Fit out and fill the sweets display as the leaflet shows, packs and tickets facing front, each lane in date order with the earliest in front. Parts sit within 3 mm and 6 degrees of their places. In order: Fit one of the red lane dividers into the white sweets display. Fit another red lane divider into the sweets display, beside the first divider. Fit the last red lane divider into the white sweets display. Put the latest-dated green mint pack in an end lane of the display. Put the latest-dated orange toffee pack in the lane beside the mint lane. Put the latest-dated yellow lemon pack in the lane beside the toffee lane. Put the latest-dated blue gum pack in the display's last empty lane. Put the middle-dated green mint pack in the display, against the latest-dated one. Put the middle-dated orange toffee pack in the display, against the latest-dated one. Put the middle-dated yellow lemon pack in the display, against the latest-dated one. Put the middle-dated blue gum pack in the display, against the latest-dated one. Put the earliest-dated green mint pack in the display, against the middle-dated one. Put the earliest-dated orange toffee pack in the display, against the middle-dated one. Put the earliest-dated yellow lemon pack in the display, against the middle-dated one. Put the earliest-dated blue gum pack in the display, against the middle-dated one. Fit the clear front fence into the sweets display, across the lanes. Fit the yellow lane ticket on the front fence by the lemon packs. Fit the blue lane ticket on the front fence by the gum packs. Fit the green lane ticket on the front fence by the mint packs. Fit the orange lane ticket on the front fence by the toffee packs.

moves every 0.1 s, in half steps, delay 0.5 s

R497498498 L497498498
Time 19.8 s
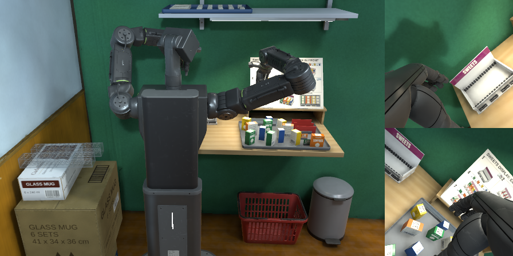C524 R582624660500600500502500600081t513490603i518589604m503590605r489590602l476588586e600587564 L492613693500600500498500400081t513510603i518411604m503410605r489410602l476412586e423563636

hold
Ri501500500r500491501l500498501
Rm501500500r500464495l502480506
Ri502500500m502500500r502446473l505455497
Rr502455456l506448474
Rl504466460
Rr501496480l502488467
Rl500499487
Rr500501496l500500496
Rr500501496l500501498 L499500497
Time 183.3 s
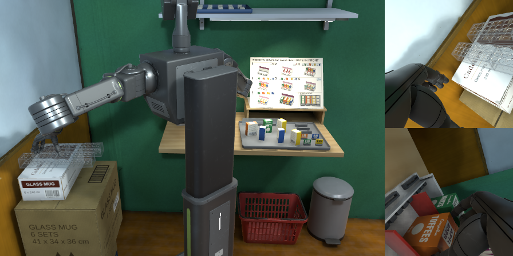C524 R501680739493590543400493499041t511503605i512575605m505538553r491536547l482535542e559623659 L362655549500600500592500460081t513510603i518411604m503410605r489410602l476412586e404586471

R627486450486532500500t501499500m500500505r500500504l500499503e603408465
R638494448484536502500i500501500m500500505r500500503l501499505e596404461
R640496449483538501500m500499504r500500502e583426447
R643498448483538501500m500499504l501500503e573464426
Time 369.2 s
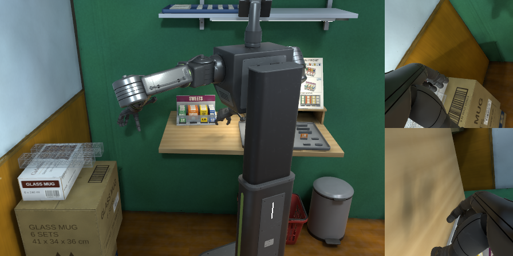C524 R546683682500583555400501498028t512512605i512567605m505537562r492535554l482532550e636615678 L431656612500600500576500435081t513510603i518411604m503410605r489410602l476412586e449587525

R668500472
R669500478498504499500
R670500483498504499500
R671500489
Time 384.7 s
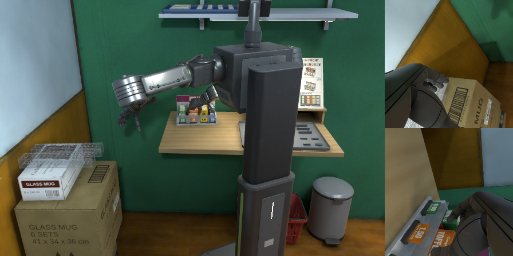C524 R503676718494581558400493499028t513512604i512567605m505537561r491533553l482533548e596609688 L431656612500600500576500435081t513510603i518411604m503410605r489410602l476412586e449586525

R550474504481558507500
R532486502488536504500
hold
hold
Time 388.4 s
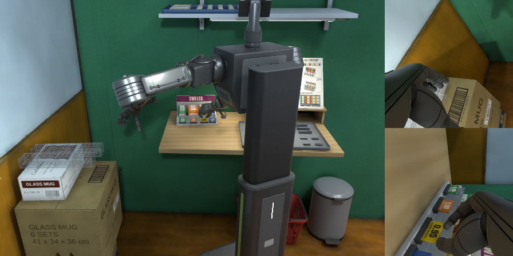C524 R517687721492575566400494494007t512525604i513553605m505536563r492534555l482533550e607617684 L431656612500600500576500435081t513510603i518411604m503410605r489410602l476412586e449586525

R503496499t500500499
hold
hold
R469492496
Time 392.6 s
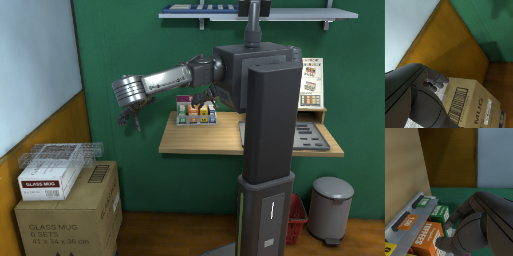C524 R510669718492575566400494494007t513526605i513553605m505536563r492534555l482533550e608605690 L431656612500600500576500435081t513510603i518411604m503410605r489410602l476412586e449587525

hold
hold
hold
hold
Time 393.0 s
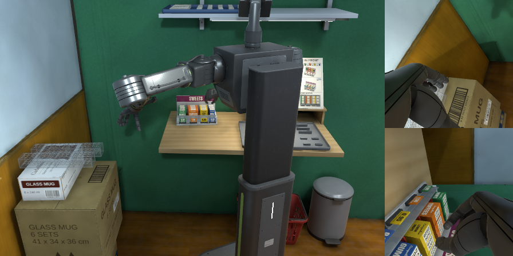C524 R526664718491575566400494494007t513526605i513553605m505536563r492534555l482533550e622601689 L431655612500600500576500435081t513510603i518411604m503410605r489410602l476412586e449587525

R504490476t500495500i500505500
R504480450t500490500i500510500
R505470424t500485500i500515500e508494498
R507466411t500482499i500518500e508494498
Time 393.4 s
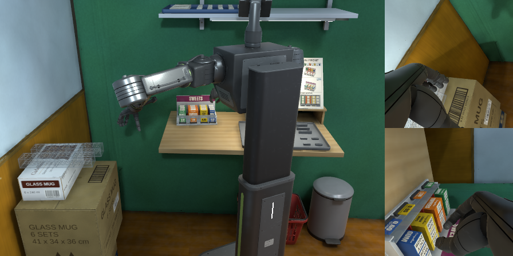C524 R531663718492575566400494494007t513526605i513553605m505536563r492534555l482533550e626600688 L431656612500600500576500435081t513510603i518411604m503410605r489410602l476412586e449587525

R506466412i500514500
R505470424t500491500
R504480450t500496500
R503490473
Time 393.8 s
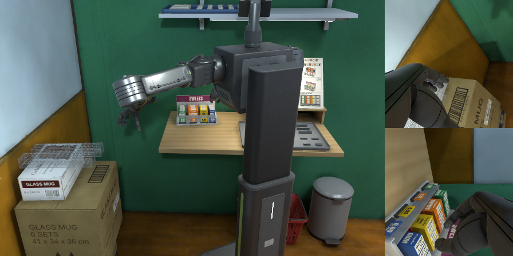C524 R532661713492575565400494494016t513520605i513559605m505536563r492534555l482533550e628600687 L431655612500600500576500435081t513510603i518411604m503410605r489410602l476412586e449587525

hold
hold
hold
hold
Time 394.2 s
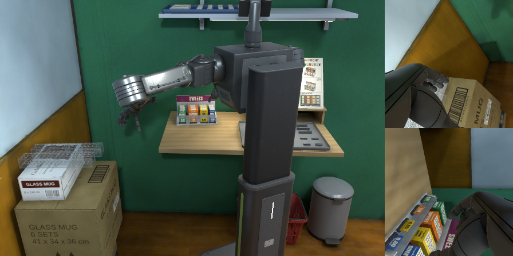C524 R532656700492575566400494494040t513504605i513575605m505536563r492534555l482533550e628599687 L431656612500600500576500435081t513510603i518411604m503410605r489410602l476412586e449586525

hold
hold
hold
hold
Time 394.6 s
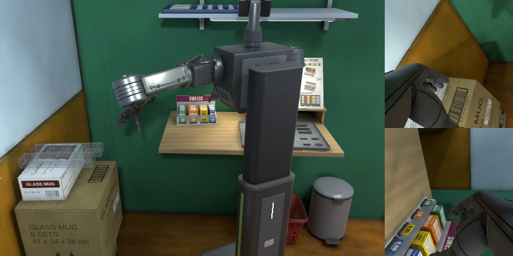C524 R532655698492575566400494494040t513503605i513576605m505536563r492534555l482533550e628599687 L431656612500600500576500435081t513510603i518411604m503410605r489410602l476412586e449586525

hold
hold
hold
hold
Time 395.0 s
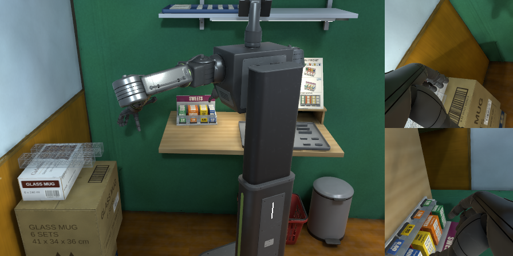C524 R532655698492575566400494494040t513503605i513576605m505536563r492534555l482533550e628599687 L431655612500600500576500435081t513510603i518411604m503410605r489410602l476412586e449586525

hold
hold
hold
hold
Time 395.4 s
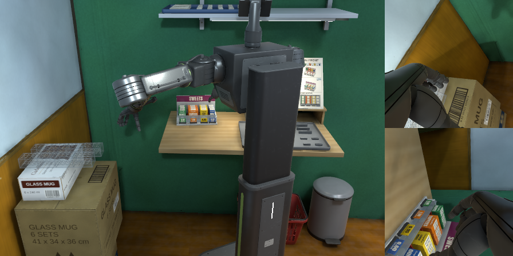C524 R532655698492575566400494494040t513503605i513576605m505536563r492534555l482533550e628599687 L431655612500600500576500435081t513510603i518411604m503410605r489410602l476412586e449586525

done
